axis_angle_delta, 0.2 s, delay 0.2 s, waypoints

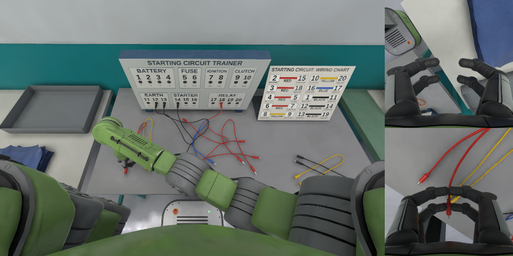R 341 271 890, -4 -4 -100, 76 -65 0, 0, tips 18 -6 129, 18 7 129, -18 10 130, -18 -11 131. L 244 644 976, 6 -4 -100, 44 90 -1, 33, tips 19 24 131, 18 -24 131, -18 -24 131, -18 24 131. Base. Head 0 60. Camera 98 5 1599, 50 0 -87, 0 -100 0

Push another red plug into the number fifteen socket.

right position: 4.5 -6.7 2.0; rotation: -0.03 0.01 1.00 35.0; thumb: 0.0 1.6 -1.3; index: 0.0 -2.4 -1.9; middle: 0.0 -2.7 -2.1; ring: 0.0 2.9 -2.3
left position: 0.0 0.0 0.0; rotation: 0.18 -0.23 0.96 0.4; gripper: 3.2; thumb: 0.0 0.0 0.0; index: 0.0 0.0 0.0; middle: 0.0 0.0 0.0; ring: 0.0 0.0 0.0
base: 0.0 0.0 0.0
head: 0.5 -0.4
